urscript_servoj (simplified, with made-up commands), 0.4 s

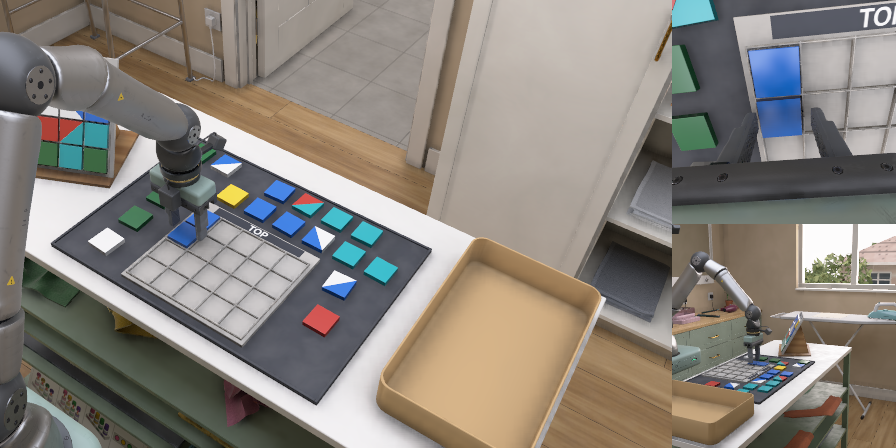R joints -22 31 -14 108 10 43 3, 523 98 903, 0 0 -100, -1 -100 0, 54. Torso joints 508. Base. Camera -135 -557 1818, 63 33 -70, 53 -85 7
servoj([-0.3895, 0.5374, -0.2385, 1.8793, 0.1806, 0.7438, 0.0579])
rq_move(129)
set_torso([0.508])
set_base([0.000, 0.000, 0.0000])

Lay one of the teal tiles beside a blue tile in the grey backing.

servoj([-0.2601, 0.6060, -0.2409, 1.6992, 0.1822, 0.8568, -0.0509])
